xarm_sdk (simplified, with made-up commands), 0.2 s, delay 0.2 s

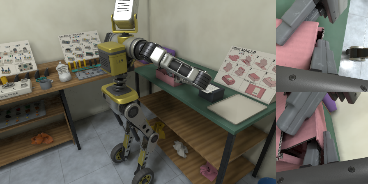R 433 -72 104, 55 82 -16, 30 -2 95, 7. L 377 -63 92, 2 -65 -76, -99 8 -9, 0. Base. Camera -533 -935 642, 49 72 -48, 81 -59 -6
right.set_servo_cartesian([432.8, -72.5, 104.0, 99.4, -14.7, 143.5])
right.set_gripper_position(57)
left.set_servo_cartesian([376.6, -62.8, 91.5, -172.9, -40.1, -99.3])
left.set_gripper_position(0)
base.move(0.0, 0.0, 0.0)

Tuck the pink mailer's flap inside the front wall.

right.set_servo_cartesian([414.9, -102.6, 107.1, 99.3, -15.2, 144.0])
right.set_gripper_position(167)
left.set_servo_cartesian([380.5, -61.5, 84.6, -173.3, -39.8, -98.7])
